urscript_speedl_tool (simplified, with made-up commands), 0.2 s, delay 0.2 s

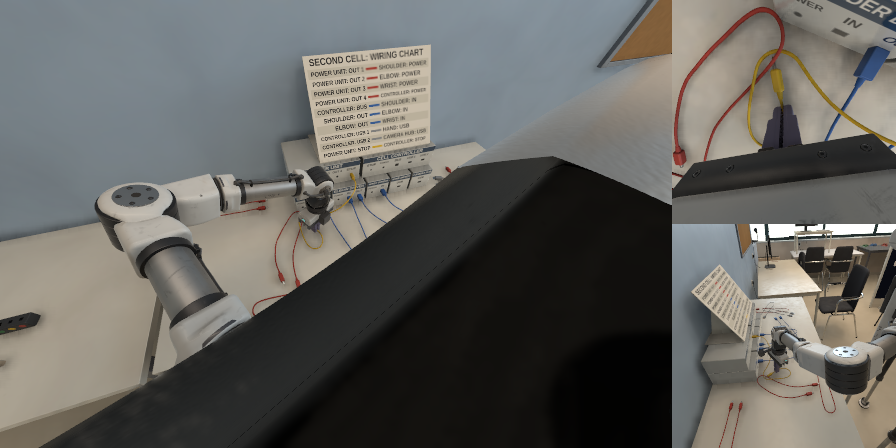R -71 609 475, -11 99 10, 65 0 76, 2. Base. Head -37 51. Camera 633, 0 78 63, 100 0 0

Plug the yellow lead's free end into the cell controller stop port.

speedl(in_tool([-0.043, -0.003, 0.011, -0.06, 0.03, 0.30]), a=5)
rq_move(255)
set_base([0.000, 0.000, 0.00])
set_head([0.00, 0.00])
